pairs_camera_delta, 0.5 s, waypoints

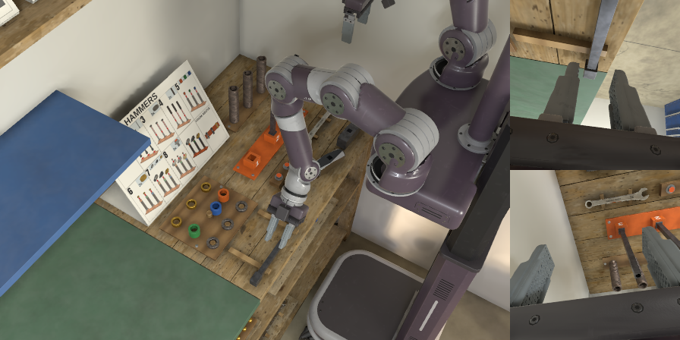R 287 -407 1672, -1 62 78, -53 66 -53, 94. L 57 190 1589, -32 88 34, 84 43 -32, 34. Base. Camera 1452, 1 -62 -79

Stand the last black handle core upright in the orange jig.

R: position x=+0 y=+0 z=+0 rotation rx=+0.1 ry=+0.0 rz=+0.0 | L: position x=-1 y=+38 z=+49 rotation rx=+0.1 ry=+0.0 rz=+0.0 | base forward=+0 left=+0 turn_left=+0.0
